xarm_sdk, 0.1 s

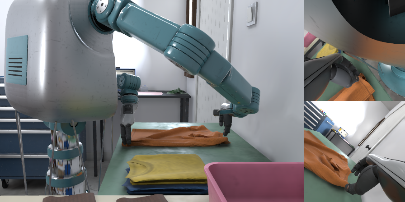R 408 -431 860, 31 31 -90, 69 59 43, 38, tips 15 20 125, 21 73 126, 4 73 125. L 159 -165 808, 15 14 -98, 66 73 20, 0, tips 13 -44 122, 21 -55 124, 5 -54 125. Base. Camera -451 -872 1097, 72 68 -15, 69 -73 1
right.set_servo_cartesian([407.9, -430.5, 859.6, 154.4, -1.8, 131.4])
right.set_gripper_position(339)
right.move_thumb(15.4, 19.9, 124.6)
right.move_index(20.6, 73.3, 125.8)
right.move_middle(4.1, 73.2, 125.3)
left.set_servo_cartesian([159.2, -164.6, 808.0, 168.2, 0.8, 137.8])
left.set_gripper_position(0)
left.move_thumb(12.6, -43.9, 122.1)
left.move_index(21.0, -54.8, 124.4)
left.move_middle(4.9, -54.3, 124.6)
base.move(0.0, 0.0, 0.0)

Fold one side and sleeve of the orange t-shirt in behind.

right.set_servo_cartesian([409.7, -428.8, 844.9, 152.4, -1.9, 132.0])
right.set_gripper_position(333)
right.move_thumb(15.3, 20.1, 124.5)
right.move_index(20.6, 73.0, 125.9)
right.move_middle(4.1, 73.0, 125.3)
left.set_servo_cartesian([159.3, -164.6, 808.2, 168.2, 0.8, 137.8])
left.move_thumb(19.5, -73.2, 106.1)
left.move_index(19.5, -33.1, 113.5)
left.move_middle(4.8, -44.5, 118.8)
